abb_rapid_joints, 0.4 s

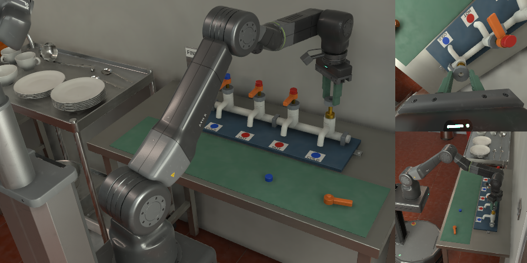R joints 10 59 38 0 83 -156, 733 -181 157, 0 0 -100, 56 83 0, 38. Torso joints 452. Base. Camera -482 -611 894, 66 51 -55, 56 -82 -9
MoveAbsJ [9.6,58.7,38.3,-0.1,83.2,-155.9], vmax, fine, tool0;
g_MoveTo 38.2;
Set_torso [451.8];
Set_base [0.0,0.0,0.0];

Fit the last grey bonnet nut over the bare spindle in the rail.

MoveAbsJ [9.6,59.9,40.1,-0.1,80.2,-155.9], vmax, fine, tool0;
g_MoveTo 29.6;
Set_base [0.1,0.0,0.0];
